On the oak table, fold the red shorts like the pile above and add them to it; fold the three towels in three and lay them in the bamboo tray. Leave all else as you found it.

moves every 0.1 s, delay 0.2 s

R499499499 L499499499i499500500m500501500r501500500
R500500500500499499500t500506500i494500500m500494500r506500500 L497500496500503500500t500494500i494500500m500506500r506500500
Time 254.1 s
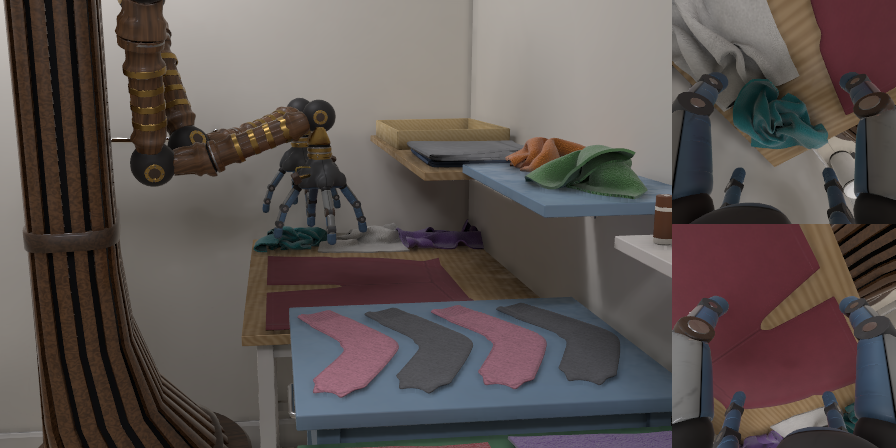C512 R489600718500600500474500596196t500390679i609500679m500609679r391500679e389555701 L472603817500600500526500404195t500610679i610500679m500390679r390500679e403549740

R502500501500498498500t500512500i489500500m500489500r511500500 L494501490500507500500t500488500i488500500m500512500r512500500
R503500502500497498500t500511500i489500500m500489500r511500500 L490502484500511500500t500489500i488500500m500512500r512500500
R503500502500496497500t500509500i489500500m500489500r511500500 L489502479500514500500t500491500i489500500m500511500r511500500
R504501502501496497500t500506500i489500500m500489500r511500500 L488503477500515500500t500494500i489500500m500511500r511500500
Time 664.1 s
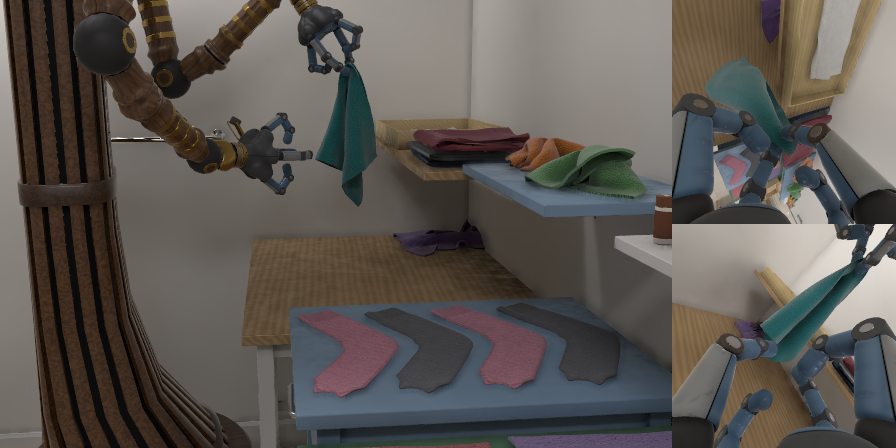C512 R476554729572507569569500427037t500473677i534500632m500530679r466500633e396489601 L507501756554584487555477581003t500508677i534500632m496486680r466500632e387506773

hold
hold
hold
hold
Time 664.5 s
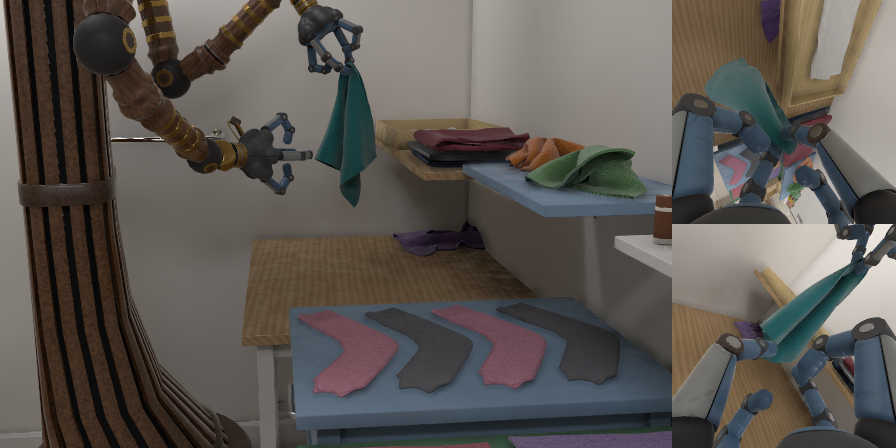C512 R476554729572507569569500427037t500473677i534500632m500530679r466500633e396489601 L507501756554584487555477581003t500508677i534500632m496486680r466500632e387506773

hold
hold
hold
hold
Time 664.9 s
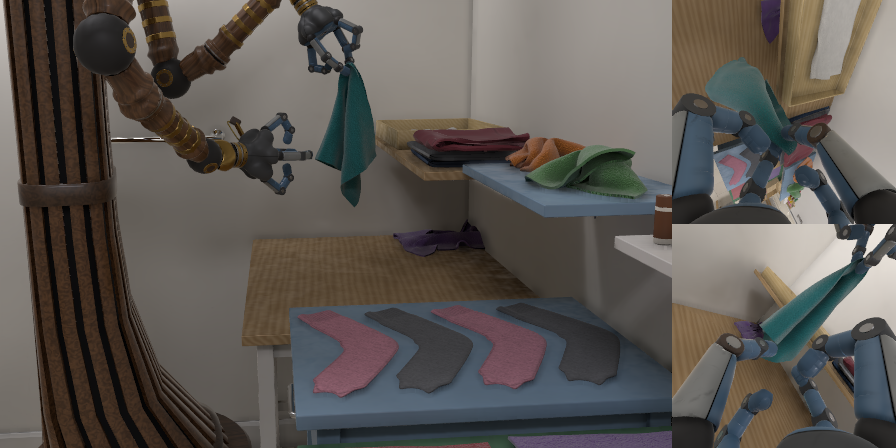C512 R476554729572507569569500427037t500473677i534500632m500530679r466500633e396489601 L507501756554584487555477581003t500508677i534500632m496486680r466500632e387506773

hold
hold
hold
hold
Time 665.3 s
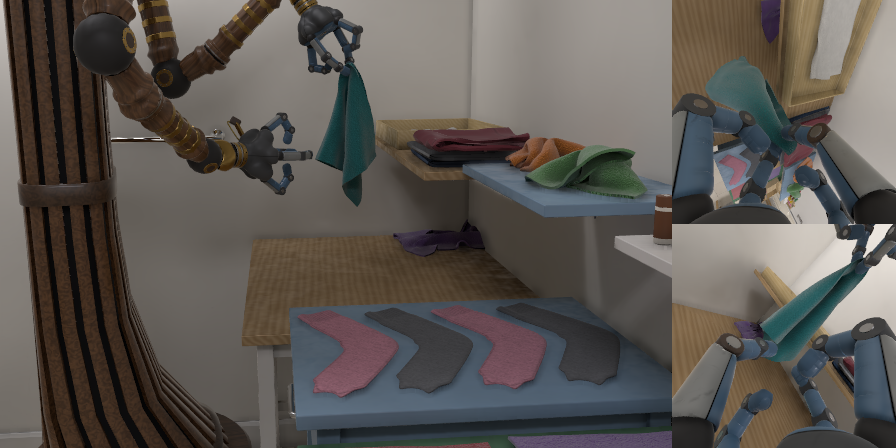C512 R476554729572507569569500427037t500473677i534500632m500530679r466500633e396489601 L507501756554584487555477581003t500508677i534500632m496486680r466500632e387506773

hold
hold
hold
hold
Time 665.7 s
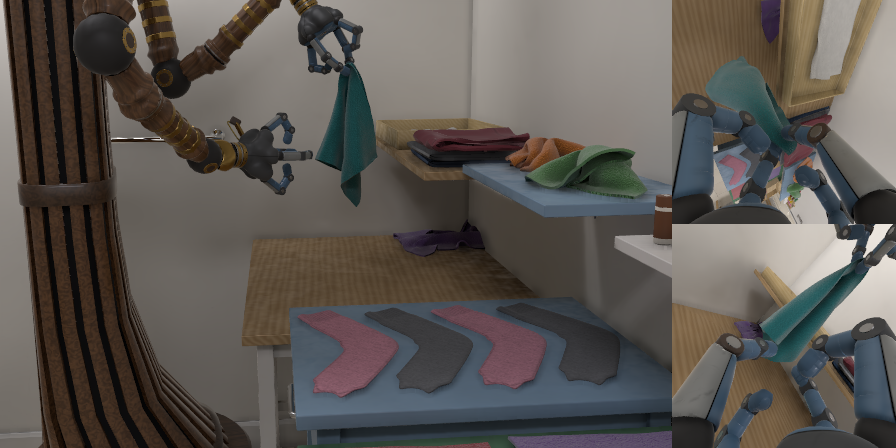C512 R476554729572507569569500427037t500473677i534500632m500530679r466500633e396489601 L507501756554584487555477581003t500508677i534500632m496486680r466500632e387506773

hold
hold
hold
hold
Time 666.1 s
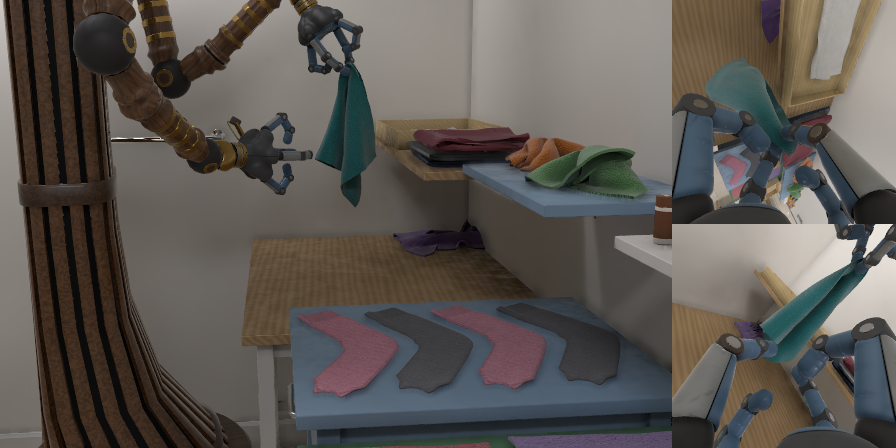C512 R476554729572507569569500427037t500473677i534500632m500530679r466500633e396489601 L507501756554584487555477581003t500508677i534500632m496486680r466500632e387506773

hold
Rt500495500m500505500
hold
hold
hold
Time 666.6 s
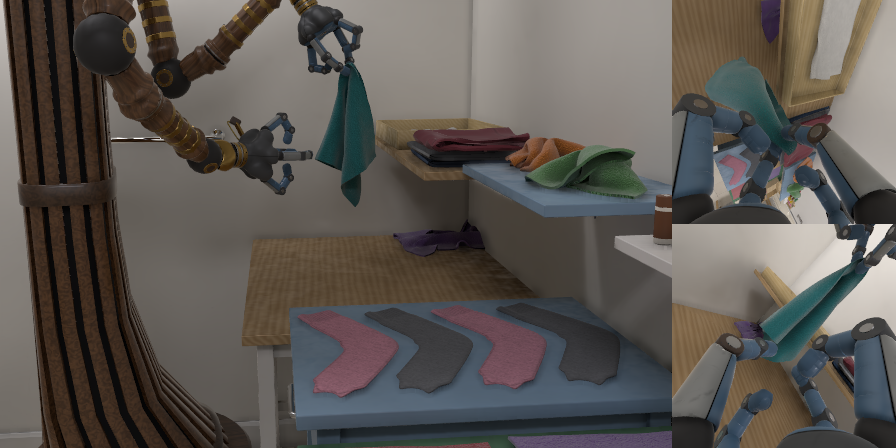C512 R476554729572507569569500427041t500471677i534500632m500532679r466500633e396489601 L507501756554584487555477581003t500508677i534500632m496486680r466500632e387506773

hold
hold
hold
hold
